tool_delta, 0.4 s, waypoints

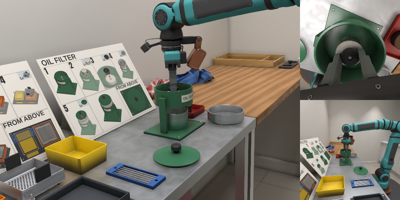R 59 258 1046, 0 100 0, 2 0 100, 32. Camera 401, -2 27 96, 100 6 0

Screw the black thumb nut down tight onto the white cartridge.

R500500501500500552468
